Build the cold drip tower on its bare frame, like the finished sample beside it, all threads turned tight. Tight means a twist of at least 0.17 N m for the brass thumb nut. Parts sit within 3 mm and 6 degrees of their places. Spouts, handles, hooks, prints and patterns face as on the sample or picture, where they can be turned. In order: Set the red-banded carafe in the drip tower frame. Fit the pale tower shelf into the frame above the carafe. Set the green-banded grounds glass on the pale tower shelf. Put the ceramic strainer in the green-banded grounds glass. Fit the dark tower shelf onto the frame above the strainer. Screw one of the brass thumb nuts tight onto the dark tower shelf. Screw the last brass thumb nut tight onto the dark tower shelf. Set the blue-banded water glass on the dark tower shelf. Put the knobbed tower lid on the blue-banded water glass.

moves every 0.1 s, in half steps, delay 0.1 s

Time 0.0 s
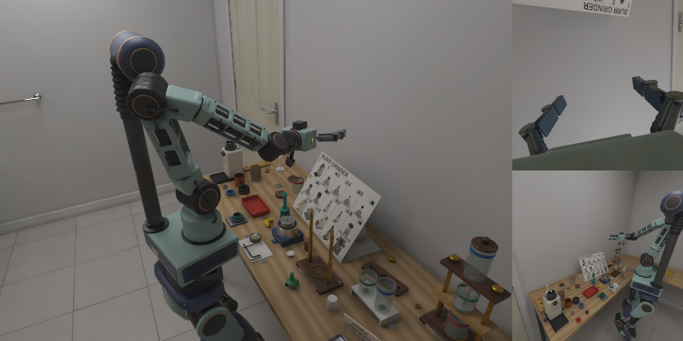C528 R553612528564515575423510564138e433557460

hold
B500501500
B501504500
B502508500
B503512500
B504516500
B504520500
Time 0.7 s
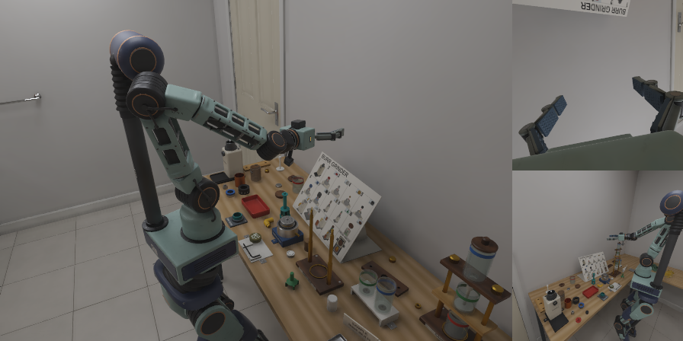C528 R551612532564515575423510563138e431557465

B505523500
B506526500
B507529500
B507531500
B507533500
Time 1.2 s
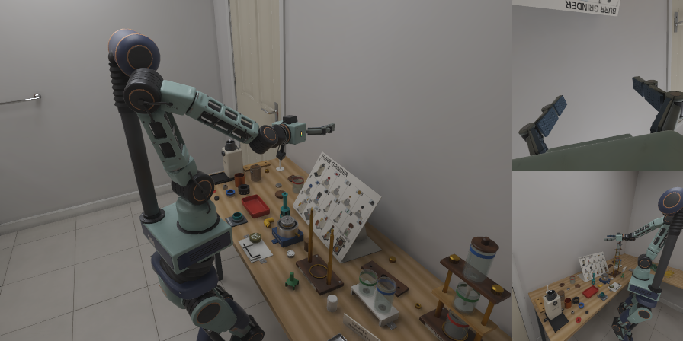C528 R545612545564515575423510563138e425557479

B508535500
B509536500
B509537500
B508538500
B508539500
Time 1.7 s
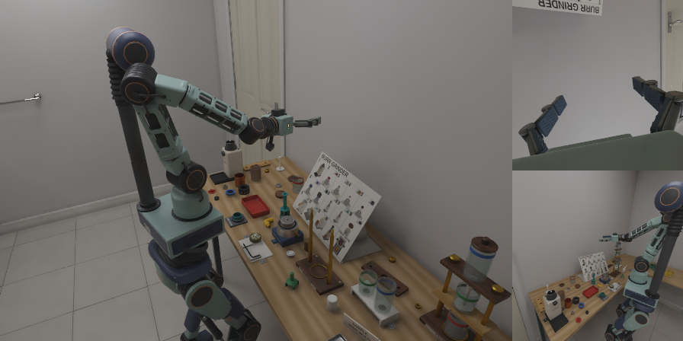C528 R537612562564515575423510564138e418557493

B508537500
B509536500
B508535500
B508534500
B507532500
